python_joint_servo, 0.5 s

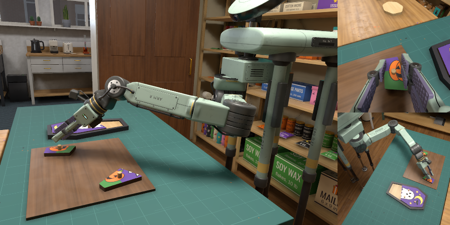R joints -74 95 81 104 103 51 -26, 869 148 73, 76 -14 -64, -18 -98 0, 31. Torso joints 582. Base. Camera 710 969 393, -22 -93 -29, -98 22 5
arm.servo_j([-1.286, 1.661, 1.411, 1.807, 1.796, 0.891, -0.462])
arm.gripper.move(0.031)
torso.move(0.582)
base.move(0.000, 0.000, 0.000)

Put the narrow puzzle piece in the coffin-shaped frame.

arm.servo_j([-1.289, 1.649, 1.451, 1.822, 1.840, 0.862, -0.497])
